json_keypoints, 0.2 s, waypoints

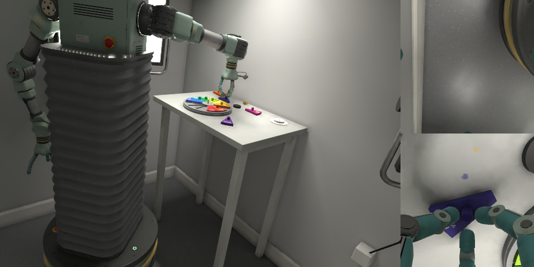R 551 -470 903, 0 0 -100, -88 47 0, 21, tips 0 -19 147, 16 9 146, -16 9 146. L 106 388 456, 0 0 -100, 0 -100 0, 142, tips 0 82 147, 71 -41 147, -71 -41 147. Base. Camera -1027 -555 1288, 92 12 -38, 18 -97 13
{"right": {"points": [551.2, -469.9, 1022.6, 569.5, -480.0, 902.7, 533.1, -460.6, 902.6], "thumb": [0.0, -18.7, 146.6], "index": [16.1, 9.2, 146.1], "middle": [-16.1, 9.2, 146.3]}, "left": {"points": [105.9, 388.0, 575.8, 106.3, 306.7, 456.0, 106.0, 468.8, 455.7], "thumb": [0.0, 82.0, 146.6], "index": [71.1, -41.0, 146.5], "middle": [-71.1, -41.0, 146.5]}, "base": [0.0, 0.0, 0.000]}

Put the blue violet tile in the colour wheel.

{"right": {"points": [551.2, -470.1, 1008.8, 569.4, -480.3, 888.9, 533.0, -460.9, 888.8], "thumb": [0.0, -19.0, 146.7], "index": [16.2, 9.2, 146.1], "middle": [-16.5, 9.0, 145.9]}, "left": {"points": [106.2, 387.5, 575.9, 106.2, 306.5, 455.9, 106.0, 468.6, 456.0]}, "base": [0.6, 0.4, -0.001]}
